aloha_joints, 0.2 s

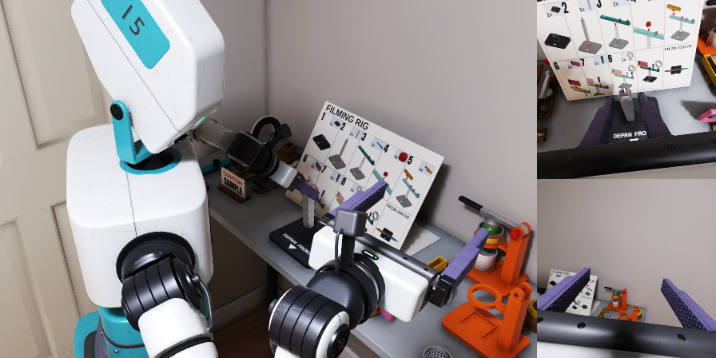R joints 22 59 52 122 -73 83 6, 381 -348 542, 80 59 -7, 58 -81 -11, 128. L joints 51 59 -60 143 -152 105 88, 448 289 175, 66 28 -70, 39 -92 0, 42. Torso joints 394. Base. Camera 32 -885 976, 22 82 -53, 96 -27 -2
[0.890, 1.037, -1.039, 2.491, -2.652, 1.836, 1.530, 0.32, 0.384, 1.022, 0.907, 2.132, -1.276, 1.442, 0.099, 1.00, 0.394, 0.000, 0.000, 0.000]

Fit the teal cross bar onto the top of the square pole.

[0.995, 1.037, -1.074, 2.511, -2.570, 1.875, 1.558, 0.32, 0.383, 1.021, 0.906, 2.133, -1.276, 1.442, 0.099, 1.00, 0.394, 0.000, 0.000, 0.000]
